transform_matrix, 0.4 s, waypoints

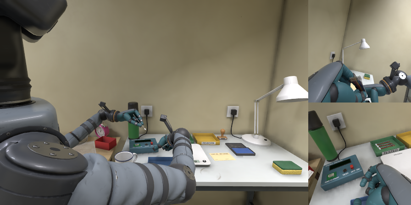R 556 113 97, -31 67 -68, 93 35 -7, 14, tips 17 26 107, 17 68 108, 6 43 74, -10 40 66, -21 39 60. L 507 169 219, 6 -89 -44, -86 18 -48, 0, tips 15 -40 124, 18 -52 126, 6 -46 62, -10 -42 56, -22 -42 51. Camera 54 -381 471, 69 70 -20, 71 -70 0
right matrix: -0.191 0.933 -0.306 0.556 0.653 0.353 0.670 0.113 0.733 -0.072 -0.676 0.097; gripper: 0.014; thumb: 0.017 0.026 0.107; index: 0.017 0.068 0.108; middle: 0.006 0.043 0.074; ring: -0.010 0.040 0.066; little: -0.021 0.039 0.060
left matrix: -0.507 -0.859 0.064 0.507 -0.411 0.176 -0.894 0.169 0.757 -0.480 -0.442 0.219; gripper: 0.000; thumb: 0.015 -0.040 0.124; index: 0.018 -0.052 0.126; middle: 0.006 -0.046 0.062; ring: -0.010 -0.042 0.056; little: -0.022 -0.042 0.051

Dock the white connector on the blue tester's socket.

right matrix: -0.191 0.934 -0.302 0.557 0.654 0.350 0.671 0.114 0.732 -0.069 -0.678 0.093; gripper: 0.015; thumb: 0.017 0.025 0.107; ring: -0.010 0.040 0.065
left matrix: -0.285 -0.934 0.217 0.517 -0.557 -0.023 -0.830 0.188 0.780 -0.357 -0.514 0.203; gripper: 0.001; thumb: 0.018 -0.048 0.121; index: 0.018 -0.044 0.123; middle: 0.006 -0.045 0.063; ring: -0.010 -0.043 0.056; little: -0.021 -0.041 0.051
